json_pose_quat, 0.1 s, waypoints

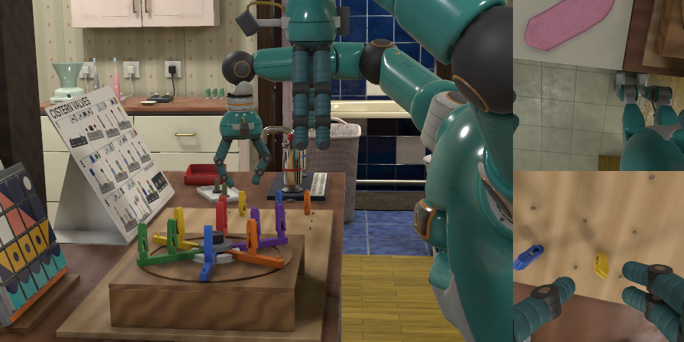R 483 -475 93, -1 0 -100, 98 22 -1, 38, tips 0 -28 145, 12 27 146, -12 27 147. L 345 296 324, 0 0 -100, 0 -100 0, 126, tips 0 75 145, 12 -74 147, -12 -74 147. Base. Camera 353 1223 466, 6 -98 -20, -100 -6 -2
{"right": {"position": [0.483, -0.475, 0.093], "rotation": [0.005, -0.625, -0.780, 0.005], "gripper": 0.038, "thumb": [0.000, -0.028, 0.145], "index": [0.012, 0.027, 0.146], "middle": [-0.012, 0.027, 0.147]}, "left": {"position": [0.345, 0.296, 0.324], "rotation": [0.001, 1.000, 0.001, 0.001], "gripper": 0.126, "thumb": [0.000, 0.075, 0.145], "index": [0.012, -0.074, 0.147], "middle": [-0.012, -0.074, 0.147]}, "base": [0.000, 0.000, 0.000]}

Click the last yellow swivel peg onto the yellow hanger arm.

{"right": {"rotation": [0.002, -0.629, -0.777, 0.003], "gripper": 0.032, "thumb": [0.000, -0.024, 0.145], "index": [0.012, 0.023, 0.146], "middle": [-0.012, 0.022, 0.147]}, "left": {"rotation": [0.000, 1.000, 0.001, 0.000]}}
